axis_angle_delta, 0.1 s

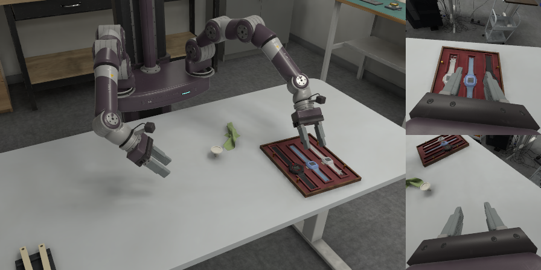R 595 -233 114, 36 63 -69, 87 -49 1, 50. L 710 277 94, 71 -16 -68, -21 -98 1, 50. Base. Camera 1473 -605 869, -72 41 -56, 49 87 1

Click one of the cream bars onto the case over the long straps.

right position: 0.0 0.0 0.0
left position: -0.4 0.0 1.9; rotation: -0.29 0.85 -0.45 0.2
base: 0.0 0.0 0.0
